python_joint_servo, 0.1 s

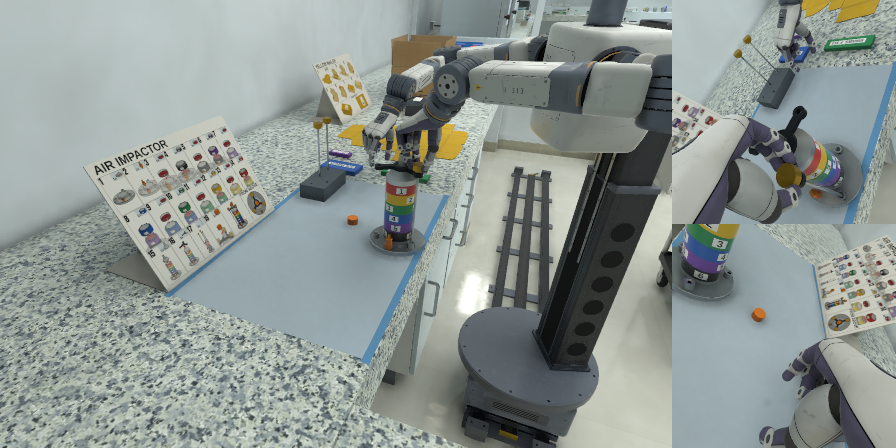R joints 76 48 -89 107 70 -48 15, 540 -109 114, 0 0 -100, 66 75 0, 37, tips 15 11 125, 15 82 125, 6 44 74, -10 40 66, -21 39 60. L joints 117 70 -116 119 107 -50 -16, 467 228 231, 0 1 -100, -52 85 1, 21, tips 15 -30 124, 24 -65 125, 6 -66 125, -10 -42 56, -22 -42 52. Torso joints 699. Base. Camera 594 1094 567, 6 -87 -49, -100 -6 0
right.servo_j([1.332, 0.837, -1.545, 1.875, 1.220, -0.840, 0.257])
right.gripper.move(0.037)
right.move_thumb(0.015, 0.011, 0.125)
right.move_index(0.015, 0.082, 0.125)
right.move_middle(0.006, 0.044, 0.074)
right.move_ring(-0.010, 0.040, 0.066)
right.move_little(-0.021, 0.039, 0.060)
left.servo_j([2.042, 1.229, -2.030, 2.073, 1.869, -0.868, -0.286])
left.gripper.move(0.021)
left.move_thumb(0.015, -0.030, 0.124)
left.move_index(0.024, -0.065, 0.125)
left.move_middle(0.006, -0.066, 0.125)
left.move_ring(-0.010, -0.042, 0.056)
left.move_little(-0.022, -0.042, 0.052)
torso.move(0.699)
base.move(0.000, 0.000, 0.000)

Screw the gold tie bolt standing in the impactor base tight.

right.servo_j([1.332, 0.838, -1.545, 1.874, 1.221, -0.840, 0.255])
right.move_ring(-0.010, 0.040, 0.065)
right.move_little(-0.022, 0.039, 0.059)
left.servo_j([1.931, 1.159, -1.931, 1.915, 2.161, -1.034, -0.851])
left.gripper.move(0.006)
left.move_thumb(0.016, -0.046, 0.119)
left.move_index(0.023, -0.058, 0.123)
left.move_middle(0.006, -0.058, 0.123)
left.move_little(-0.021, -0.042, 0.052)
